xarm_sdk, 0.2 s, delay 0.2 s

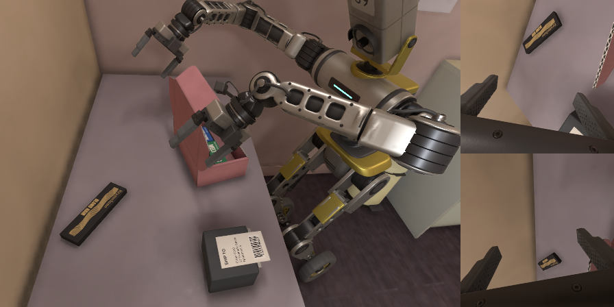R 573 -377 242, 71 3 -71, -71 2 -71, 108. L 597 47 244, 70 -11 -71, -71 6 -71, 108. Base. Camera 775 459 676, -40 -60 -69, -88 46 12
right.set_servo_cartesian([573.0, -377.4, 241.8, -135.1, 2.1, -89.3])
right.set_gripper_position(832)
left.set_servo_cartesian([596.8, 47.1, 243.6, -135.0, -2.1, -96.9])
left.set_gripper_position(832)
base.move(0.0, 0.0, 0.0)

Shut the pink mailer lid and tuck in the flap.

right.set_servo_cartesian([573.3, -362.4, 239.7, -135.2, 2.3, -89.4])
left.set_servo_cartesian([596.6, 31.0, 241.0, -135.0, -2.2, -96.9])
base.move(0.1, -0.1, 0.0)
